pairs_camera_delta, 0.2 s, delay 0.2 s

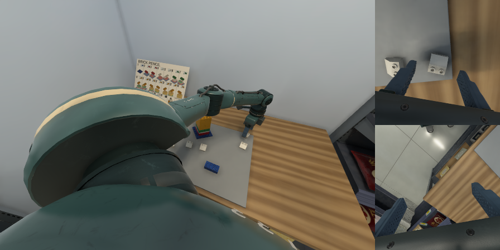R 326 144 117, 0 73 69, -50 -60 63, 110. L 332 33 722, 0 73 68, 70 -48 53, 70. Base. Head 60 43. Camera 573, 0 -73 -69

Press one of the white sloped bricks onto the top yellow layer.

R: position x=+0 y=+0 z=+0 | L: position x=+1 y=+1 z=+1 rotation rx=+0.1 ry=+0.0 rz=-0.2 | base forward=+0 left=+0 turn_left=+0.0 | head pan=-0.1 tilt=+0.0
